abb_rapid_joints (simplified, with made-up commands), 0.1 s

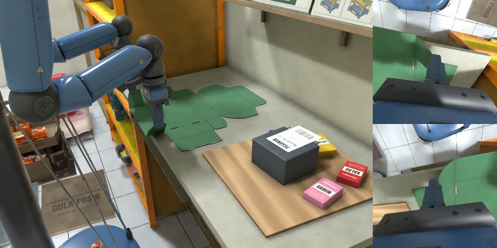R joints -16 -17 119 -1 -102 23, 315 -153 934, 0 -2 -100, 14 99 -2, 0. L joints -10 -12 114 0 -102 3, 357 167 934, 1 0 -100, 12 99 0, 0. Torso joints 822. Base. Camera -17 -949 1401, 41 77 -48, 86 -50 -6
T_ROB_R: MoveAbsJ [-15.7,-17.5,119.2,-1.0,-102.1,23.3], v10, fine, tool0;
T_ROB_R: g_MoveTo 0.0;
T_ROB_L: MoveAbsJ [-10.0,-11.6,114.3,-0.3,-102.5,3.2], v10, fine, tool0;
T_ROB_L: g_MoveTo 0.0;
Set_torso [822.2];
Set_base [0.0,0.0,0.0];

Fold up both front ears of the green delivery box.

T_ROB_R: MoveAbsJ [-20.0,-15.5,119.5,-0.3,-104.2,27.6], v200, fine, tool0;
T_ROB_L: MoveAbsJ [-14.2,-10.8,115.4,0.4,-104.7,7.6], v200, fine, tool0;
Set_base [-0.1,-0.1,0.0];
